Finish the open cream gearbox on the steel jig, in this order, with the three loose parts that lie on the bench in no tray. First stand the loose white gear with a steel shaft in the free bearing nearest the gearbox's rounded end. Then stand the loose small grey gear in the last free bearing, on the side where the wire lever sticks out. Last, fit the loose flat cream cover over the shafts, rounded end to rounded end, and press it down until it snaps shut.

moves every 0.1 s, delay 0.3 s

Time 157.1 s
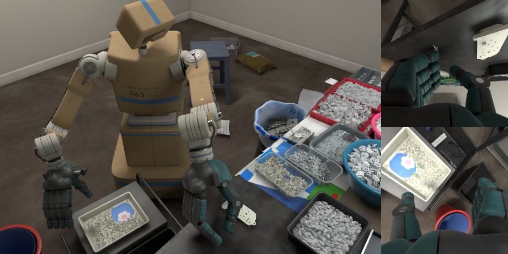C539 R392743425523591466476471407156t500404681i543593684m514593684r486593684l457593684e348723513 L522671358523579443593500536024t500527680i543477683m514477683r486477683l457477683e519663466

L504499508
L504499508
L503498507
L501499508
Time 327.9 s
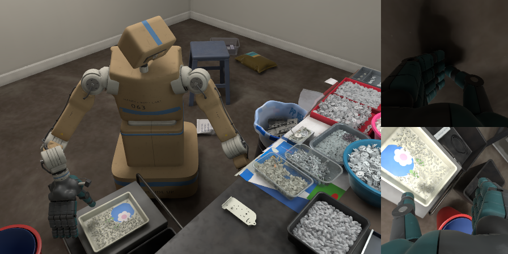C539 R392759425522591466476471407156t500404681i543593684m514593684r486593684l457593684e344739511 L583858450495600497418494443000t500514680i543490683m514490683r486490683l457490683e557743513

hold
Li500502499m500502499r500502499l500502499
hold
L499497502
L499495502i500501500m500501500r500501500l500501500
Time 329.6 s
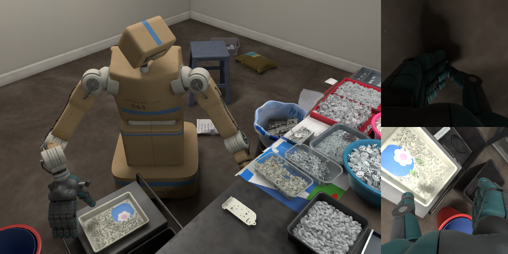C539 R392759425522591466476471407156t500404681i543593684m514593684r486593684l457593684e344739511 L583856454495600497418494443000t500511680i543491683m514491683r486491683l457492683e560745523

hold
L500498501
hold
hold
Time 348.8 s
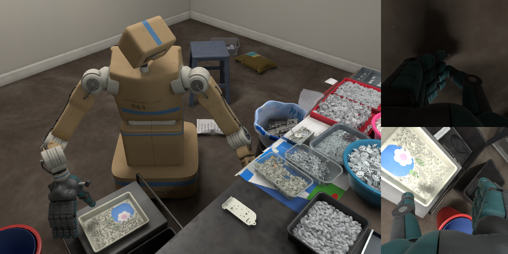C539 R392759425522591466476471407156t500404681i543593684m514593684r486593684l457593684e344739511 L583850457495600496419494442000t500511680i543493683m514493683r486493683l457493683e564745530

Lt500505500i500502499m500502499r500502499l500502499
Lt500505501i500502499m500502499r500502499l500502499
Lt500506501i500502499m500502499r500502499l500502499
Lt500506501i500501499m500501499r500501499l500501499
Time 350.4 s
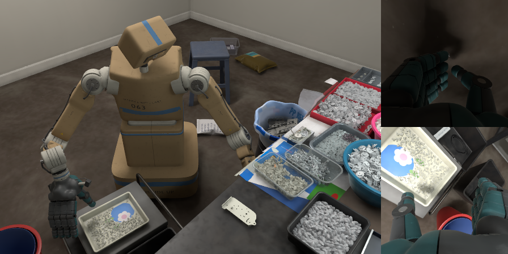C539 R392759425522591466476471407156t500404681i543593684m514593684r486593684l457593684e344739511 L583850457495600496419494442008t500533681i543499679m514499679r486499679l457499679e564745530

Lt500507500i500503498m500503498r500503498l500503498
Lt500507500i500503498m500503498r500503498l500503498
Lt500507500i500502498m500502498r500502498l500502498
Lt500507499i500502498m500502498r500502498l500502498
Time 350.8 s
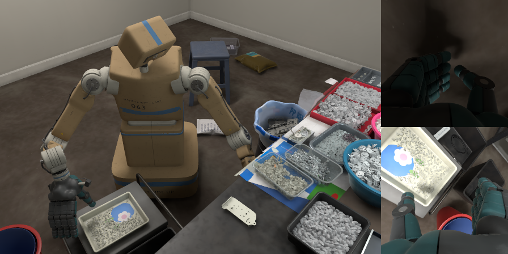C539 R392759425522591466476471407156t500404681i543593684m514593684r486593684l457593684e344739511 L583850457495600496419494442010t500540681i543505676m514505676r486505676l457505676e564745530

Lt500506499
Lt500505499i500501498m500501498r500501498l500501498
Li500501498m500501498r500501498l500501498
Lt500502500i500502498m500502498r500502498l500502498
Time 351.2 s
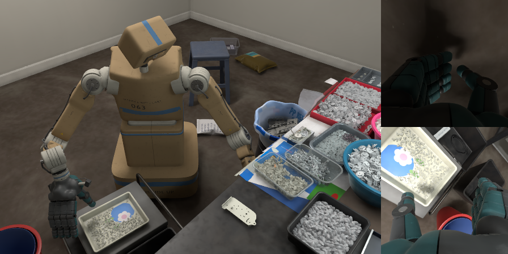C539 R392759425522591466476471407156t500404681i543593684m514593684r486593684l457593684e344739511 L583850457495600496419494442014t500547681i543507673m514507673r486507673l457507673e564745530

Li500502498m500502498r500502498l500502498
Li500502498m500502498r500502498l500502498
hold
Li500501498m500501498r500501498l500501498
Li500501498m500501498r500501498l500501498
Li500501498m500501498r500501498l500501498
Lt500494500i500498500m500498500r500498500l500498500
Lt500492500
Lt500492500
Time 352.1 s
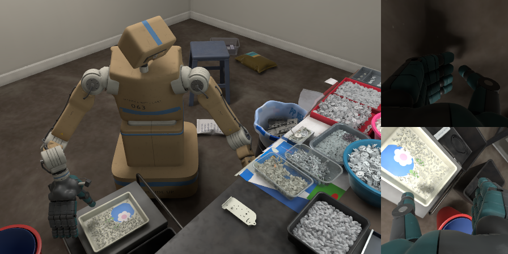C539 R392759425522591466476471407156t500404681i543593684m514593684r486593684l457593684e344739511 L583850457495600496419494442014t500551680i543511668m514511668r486511668l457511668e564745530

Lt500492500i500499500m500499500r500499500l500499500
Lt500493500
Lt500493500
hold
hold
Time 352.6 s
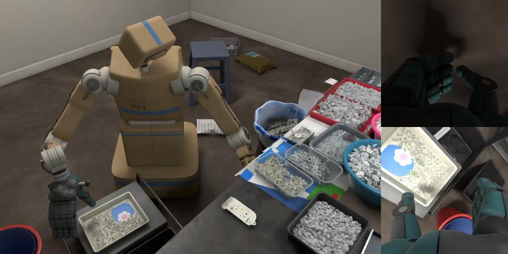C539 R392759425522591466476471407156t500404681i543593684m514593684r486593684l457593684e344739511 L583850457495600496419494442009t500544680i543509668m514509668r486509668l457509668e564745530

hold
hold
hold
hold
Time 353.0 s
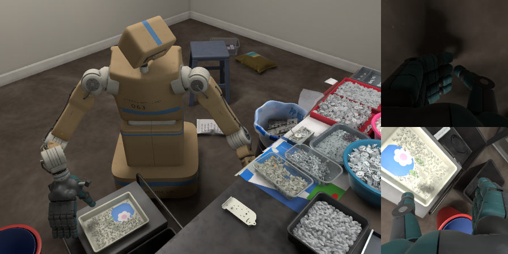C539 R392759425522591466476471407156t500404681i543593684m514593684r486593684l457593684e344739511 L583850457495600496419494442003t500538681i543509668m514509668r486509668l457509668e564745530

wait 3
Lt500497500i500497503m500497503r500497503l500497503
hold
Lt500498500i500497503m500497503r500497503l500497503
Li500498502m500498502r500498502l500498502
hold
hold
Li500499500m500499500r500499500l500499500
hold
hold
L497500500498498502500
L493503500495495505500
L491506499493493507500
L491507498491490509500
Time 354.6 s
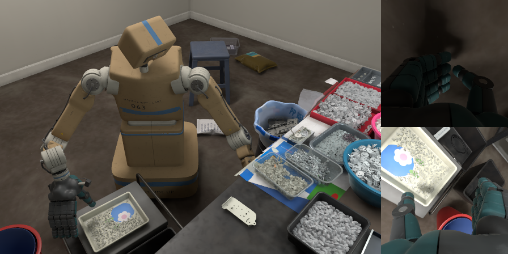C539 R392759425522591466476471407156t500404681i543593684m514593684r486593684l457593684e344739511 L583850457495600496419493441005t500535681i543505672m514505672r486505672l457505672e564745530

L493506498490488509500
L496504498490488508500
L499502498491487508500
L502501498491486507500
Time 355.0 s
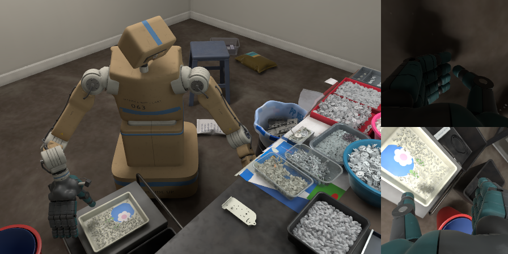C539 R392759425522591466476471407156t500404681i543593684m514593684r486593684l457593684e344739511 L579853456485597484429478433005t500535681i543505672m514505672r486505672l457505672e564746533

L505501500491486506500
L507501500491486506500
L511500501492485505500
L512499501493485504500
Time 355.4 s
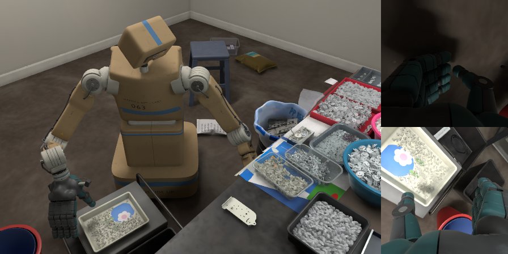C539 R392759425522591466476471407156t500404681i543593684m514593684r486593684l457593684e344739511 L579855454479592467447461425005t500535681i543505672m514505672r486505672l457505672e565746538

L511499502494488503500
L509499503496491502500
L505498501
hold
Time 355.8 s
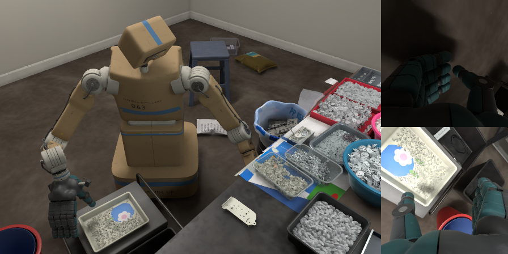C539 R392759425522591466476471407156t500404681i543593684m514593684r486593684l457593684e344739511 L583856454480587454465450421005t500535681i543505672m514505672r486505672l457505672e566747542

hold
hold
hold
hold
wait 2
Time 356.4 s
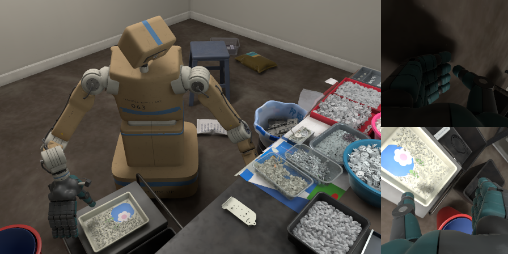C539 R392759425522591466476471407156t500404681i543593684m514593684r486593684l457593684e344739511 L585856454483585450472447420005t500535681i543505672m514505672r486505672l457505672e566747544

hold
Lt500507500
hold
Lt500507500
Lt500507500
Lt500507500
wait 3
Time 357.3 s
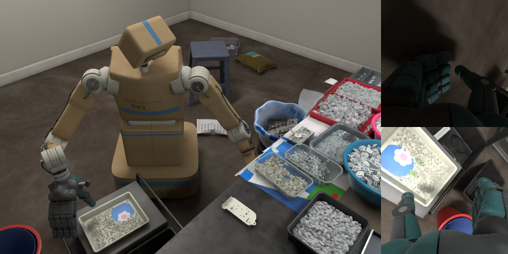C539 R392759425522591466476471407156t500404681i543593684m514593684r486593684l457593684e344739511 L585856454483585450472447420011t500542681i543505672m514505672r486505672l457505672e566747544

hold
L501501505
L502505509
L501508508
L500508503
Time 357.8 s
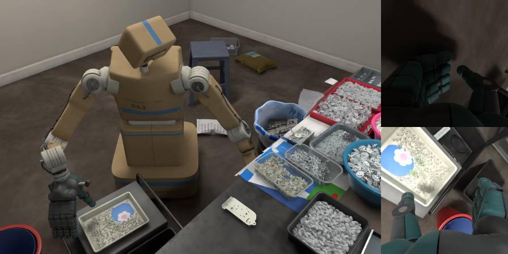C539 R392759425522591466476471407156t500404681i543593684m514593684r486593684l457593684e344739511 L585856454483585450472447420016t500547680i543505672m514505672r486505672l457505672e566747544

L499504501
L499500501
hold
hold
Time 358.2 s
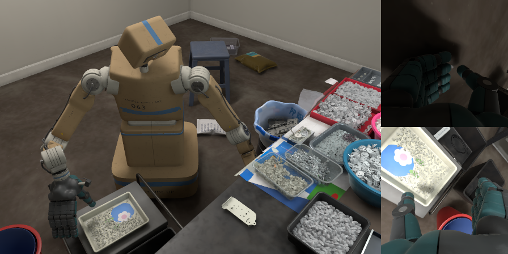C539 R392759425522591466476471407156t500404681i543593684m514593684r486593684l457593684e344739511 L586861457482585450472447420016t500547680i543505672m514505672r486505672l457505672e564748542

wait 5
L500498500
L500499500
hold
L499498500
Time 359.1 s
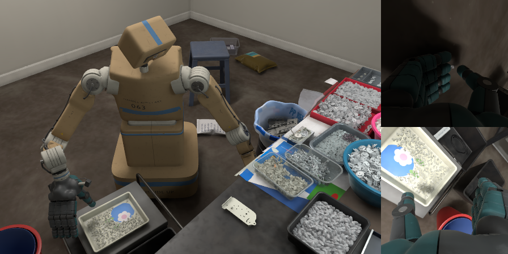C539 R392759425522591466476471407156t500404681i543593684m514593684r486593684l457593684e344739511 L586861457483585450472447420016t500547680i543505672m514505672r486505672l457505672e564748541

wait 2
L500498501
hold
L500498500
L500498500
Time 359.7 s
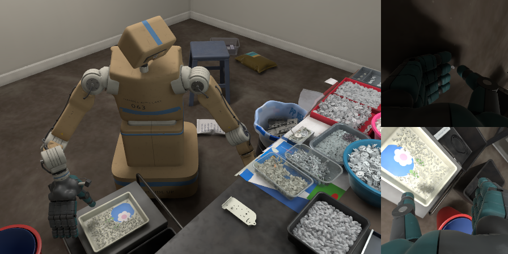C539 R392759425522591466476471407156t500404681i543593684m514593684r486593684l457593684e344739511 L586861457483585450472447420016t500547680i543505672m514505672r486505672l457505672e564748540

hold
hold
hold
L499498501
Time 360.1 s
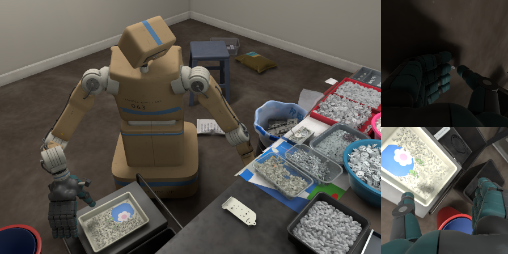C539 R392759425522591466476471407156t500404681i543593684m514593684r486593684l457593684e344739511 L586862457483585450472447420016t500547680i543505672m514505672r486505672l457505672e563748540

hold
L500498500
hold
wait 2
L500498501
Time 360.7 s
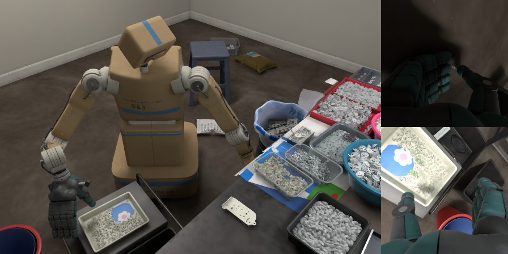C539 R392759425522591466476471407156t500404681i543593684m514593684r486593684l457593684e344739511 L586862457483585450472447420016t500547680i543505672m514505672r486505672l457505672e563748540

Li500500501m500500501r500500501l500500501
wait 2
L499498500i500499501m500499501r500499501l500499501
hold
L499499500i500498500m500498500r500498500l500498500
Li500497500m500497500r500497500l500497500
hold
Li500498500m500498500r500498500
Li500499501m500499501r500499501l500499501
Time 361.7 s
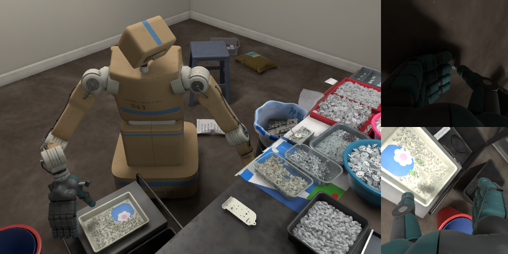C539 R392759425522591466476471407156t500404681i543593684m514593684r486593684l457593684e344739511 L586862457482585450472447420016t500547680i543505672m514505672r486505672l457505672e563748539

Li500500501m500500501r500500501l500500501
Li500501501m500501501r500501501l500501501
L499498501i500502500m500502500r500502500l500502500
L499496500
L498496495i500501501m500501501r500501501l500501501
L498496492i500499501m500499501r500499501l500499501
L496497492i500499500m500499500r500499500l500499500
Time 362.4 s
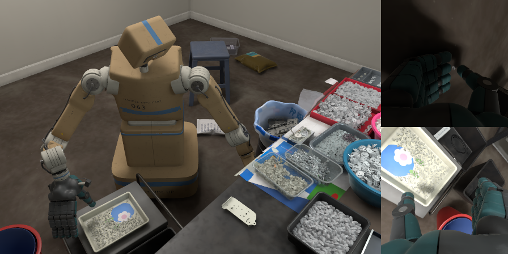C539 R392759425522591466476471407156t500404681i543593684m514593684r486593684l457593684e344739511 L586862457482585450472447420016t500547680i543505672m514505672r486505672l457505672e563748539

L495497495
L495497497i500499500m500499500r500499500l500499500
L495497501
L496497502
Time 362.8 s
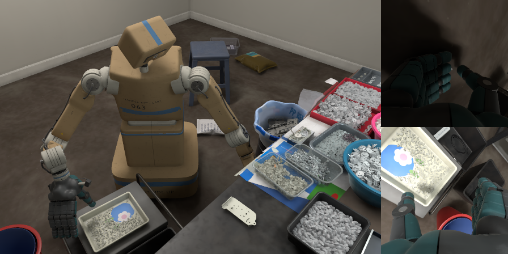C539 R392759425522591466476471407156t500404681i543593684m514593684r486593684l457593684e344739511 L585862455482585450472447420015t500547680i543506672m514506672r486506672l457506672e563748537

L496497502
L496498502
L496498502
L496497501
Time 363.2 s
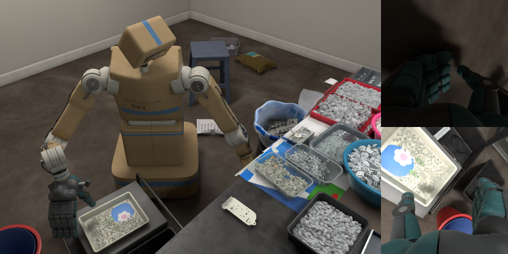C539 R392759425522591466476471407156t500404681i543593684m514593684r486593684l457593684e344739511 L583862454483585450472447420016t500547680i543505672m514505672r486505672l457505672e562749539

L496497501
L496497500
L496497500
L497498500
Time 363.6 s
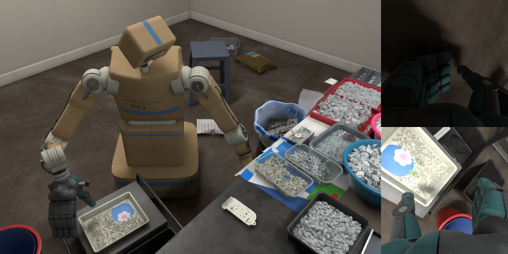C539 R392759425522591466476471407156t500404681i543593684m514593684r486593684l457593684e344739511 L582862454483585450472447420016t500547680i543505672m514505672r486505672l457505672e562749540

L498498500
hold
hold
hold
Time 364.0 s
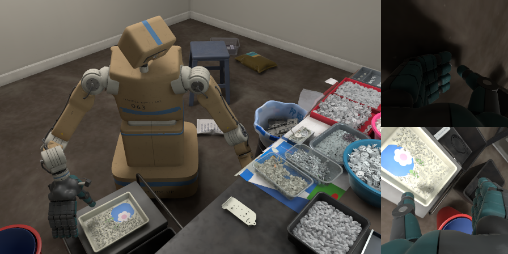C539 R392759425522591466476471407156t500404681i543593684m514593684r486593684l457593684e344739511 L580862455483585450472447420016t500547680i543505672m514505672r486505672l457505672e562750541

hold
hold
hold
hold
hold
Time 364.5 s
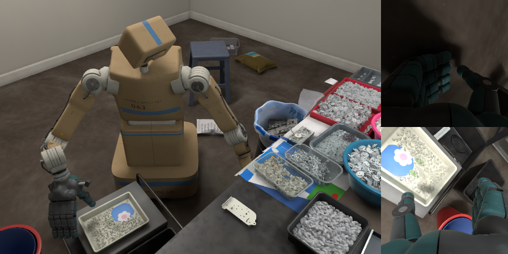C539 R392759425522591466476471407156t500404681i543593684m514593684r486593684l457593684e344739511 L580862454483585450472447420016t500547680i543505672m514505672r486505672l457505672e562750541

hold
L499497500502500499500
L500497500504500498500
hold
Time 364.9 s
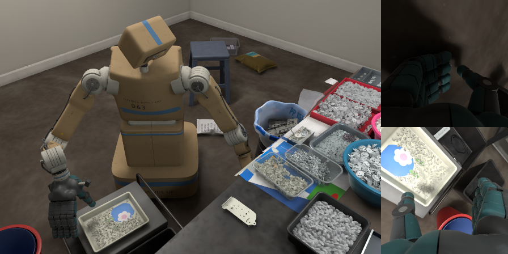C539 R392759425522591466476471407156t500404681i543593684m514593684r486593684l457593684e344739511 L580862454483585450472447420016t500547680i543505672m514505672r486505672l457505672e562750541

hold
hold
hold
Lt500492500
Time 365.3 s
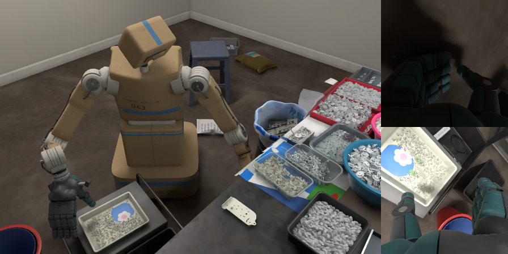C539 R392759425522591466476471407156t500404681i543593684m514593684r486593684l457593684e344739511 L580862454484587453471450418016t500547680i543505672m514505672r486505672l457505672e562749541

hold
hold
Lt500493500
Lt500493500
Lt500493500
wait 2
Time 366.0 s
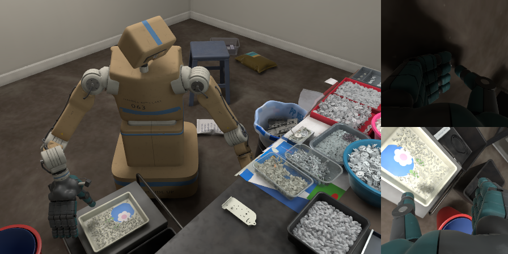C539 R392759425522591466476471407156t500404681i543593684m514593684r486593684l457593684e344739511 L580862454484587453471450418009t500540681i543505672m514505672r486505672l457505672e562749541

hold
hold
hold
hold
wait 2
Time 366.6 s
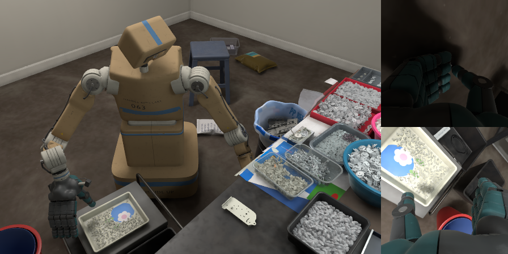C539 R392759425522591466476471407156t500404681i543593684m514593684r486593684l457593684e344739511 L580862454484587453471450418003t500533681i543505672m514505672r486505672l457505672e562749541

hold
Lt500495501
hold
Lt500495500
Lt500494500
Lt500493500
Lt500494499
Lt500494499
Lt500494499
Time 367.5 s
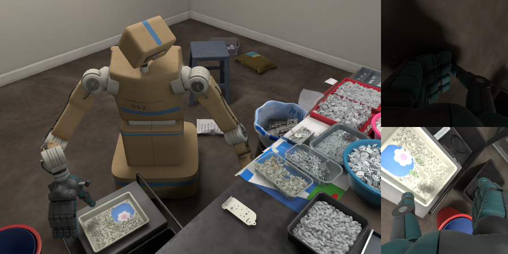C539 R392759425522591466476471407156t500404681i543593684m514593684r486593684l457593684e344739511 L580862454484587453471450418000t500528681i543505672m514505672r486505672l457505672e562749541

Lt500493499
Lt500493499
Lt500492498
Lt500492498
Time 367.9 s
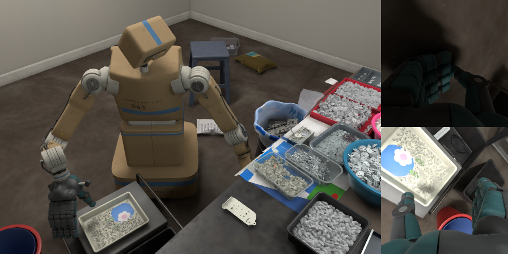C539 R392759425522591466476471407156t500404681i543593684m514593684r486593684l457593684e344739511 L580862454484587453471450418000t500524681i543505672m514505672r486505672l457505672e562749541

Lt500492497i500500499m500500499r500500499l500500499
Lt500492497
Li500501499m500501499r500501499l500501499
Lt500493497i500502499m500502499r500502499l500502499
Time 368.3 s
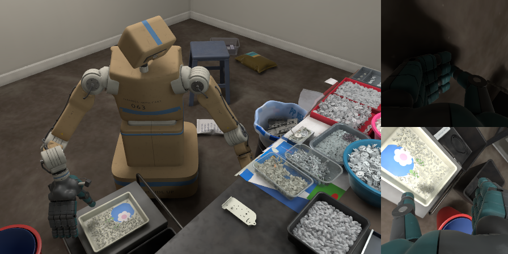C539 R392759425522591466476471407156t500404681i543593684m514593684r486593684l457593684e344739511 L580861454484587453471450418000t500521681i543504672m514504672r486504672l457504672e562749541

hold
L500498502i500503500m500503500r500503500l500503500
L500496502t500495497i500502500m500502500r500502500l500502500
L500492501t500499499i500500501m500500501r500500501l500500501
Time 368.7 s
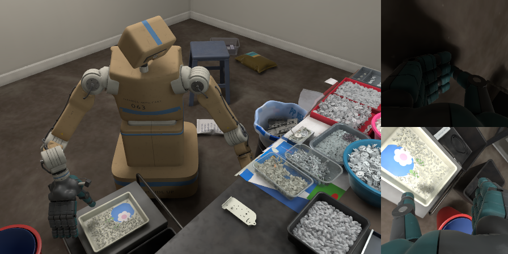C539 R392759425522591466476471407156t500404681i543593684m514593684r486593684l457593684e344739511 L580861454484586452471450418000t500520680i543504672m514504672r486504672l457504672e562749541

L499488500t500500501i500499500m500499500r500499500l500499500
L500488501t500500501
L500489500
L500492500
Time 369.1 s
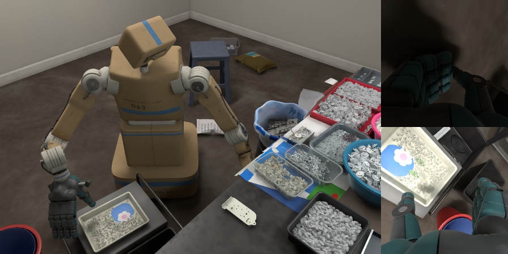C539 R392759425522591466476471407156t500404681i543593684m514593684r486593684l457593684e344739511 L580860454484587453471450418000t500520680i543505672m514505672r486505672l457505672e563749543

hold
L499498500500500500500
hold
hold
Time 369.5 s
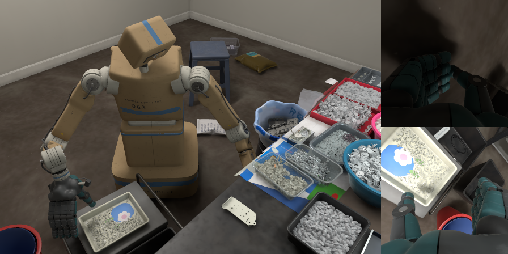C539 R392759425522591466476471407156t500404681i543593684m514593684r486593684l457593684e344739511 L580857455484587453471451418000t500521681i543504672m514504672r486504672l457504672e564748546

L500497507
L501497514
L501498517
L500498514
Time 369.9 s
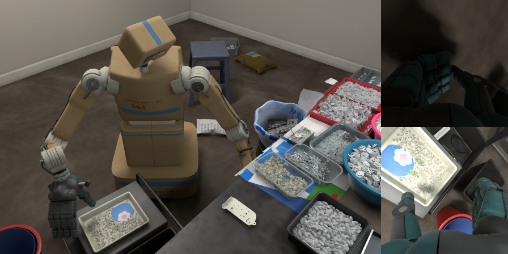C539 R392759425522591466476471407156t500404681i543593684m514593684r486593684l457593684e344739511 L580857455484587453471451418000t500521681i543504672m514504672r486504672l457504672e564748546

L500498509
hold
hold
hold
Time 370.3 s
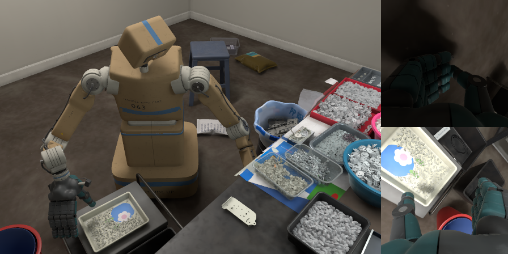C539 R392759425522591466476471407156t500404681i543593684m514593684r486593684l457593684e344739511 L580857460484587453471451418000t500521681i543504672m514504672r486504672l457504672e566748552

Lt500504499i500498502m500498502r500498502l500498502
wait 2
Lt500505500
Lt500506500
Lt500506500
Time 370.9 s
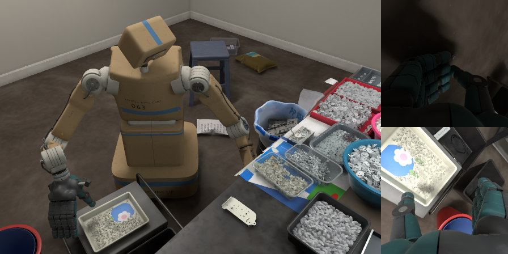C539 R392759425522591466476471407156t500404681i543593684m514593684r486593684l457593684e344739511 L580857461484587453471451418000t500523680i543503673m514503673r486503673l457503673e566748553

Lt500506500
Lt500506500
Lt500506500
Lt500507500
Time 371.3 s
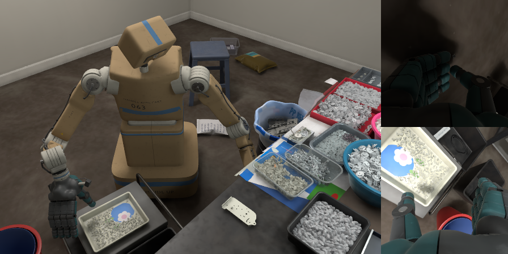C539 R392759425522591466476471407156t500404681i543593684m514593684r486593684l457593684e344739511 L580857461484587453471451418000t500529680i543503674m514503674r486503674l457503674e566748553

Lt500507500
Lt500507500
L500498499
L501499495498501501500t500503500
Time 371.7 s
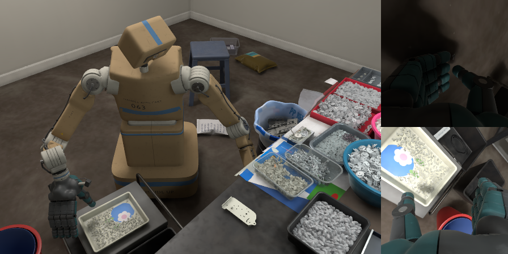C539 R392759425522591466476471407156t500404681i543593684m514593684r486593684l457593684e344739511 L580857461484587453471451418006t500534680i543503674m514503674r486503674l457503674e566748553

L502500490496502501500
L503502488496502501500
L503504490497502501500
L501506495
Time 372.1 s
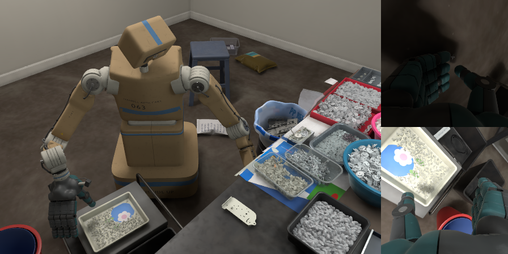C539 R392759425522591466476471407156t500404681i543593684m514593684r486593684l457593684e344739511 L581857460483586452471449419012t500540680i543503674m514503674r486503674l457503674e566748551

L500507499
hold
L500499500
hold
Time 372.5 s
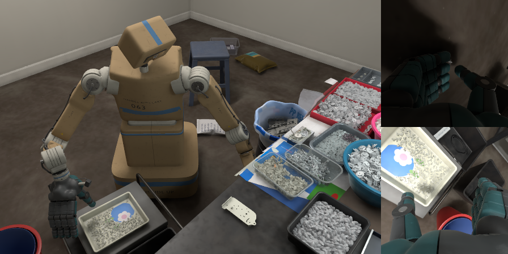C539 R392759425522591466476471407156t500404681i543593684m514593684r486593684l457593684e344739511 L582860456480584449470445422012t500541680i543503674m514503674r486503674l457503674e564749544

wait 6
Lt500493500i500502498m500502498r500502498l500502498
hold
hold
Lt500496500
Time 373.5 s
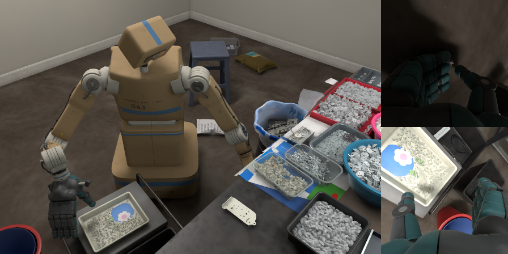C539 R392759425522591466476471407156t500404681i543593684m514593684r486593684l457593684e344739511 L582861456481584449470446422012t500541680i543503674m514503674r486503674l457503674e563749542

hold
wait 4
L500498498
L500499496
L499499495
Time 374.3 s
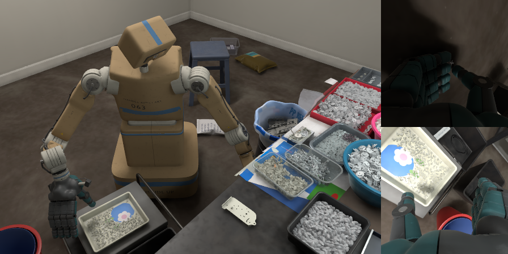C539 R392759425522591466476471407156t500404681i543593684m514593684r486593684l457593684e344739511 L582861456481584449470446422003t500533680i543504672m514504672r486504672l457504672e563749542

L499498496
L499497498
L499498499
hold
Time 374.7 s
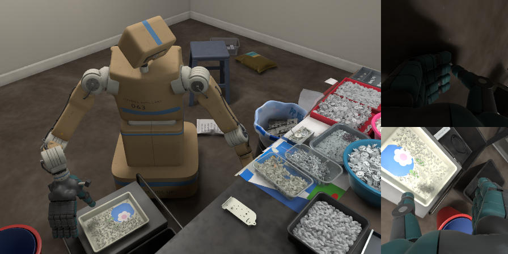C539 R392759425522591466476471407156t500404681i543593684m514593684r486593684l457593684e344739511 L582862455481584449470445422003t500533680i543504672m514504672r486504672l457504672e562749539

L499497499
hold
hold
L499498499
